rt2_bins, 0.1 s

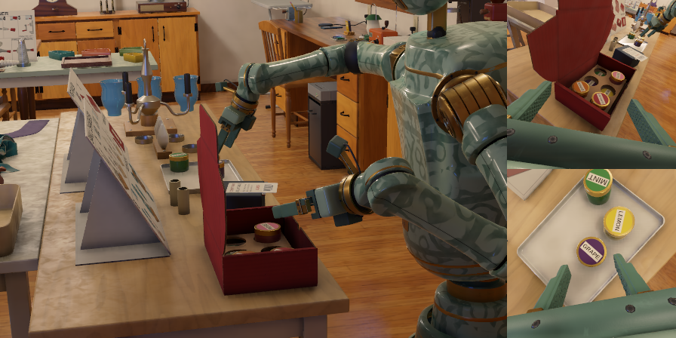R 538 -503 96, 43 -21 -88, -44 -90 0, 63. L 390 294 184, 55 -75 -36, -81 -59 -1, 110. Base. Camera 513 1667 630, -2 -96 -27, -100 3 -3

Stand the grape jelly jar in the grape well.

0 129 128 124 128 128 128 89 128 128 128 128 128 128 0 128 128 128
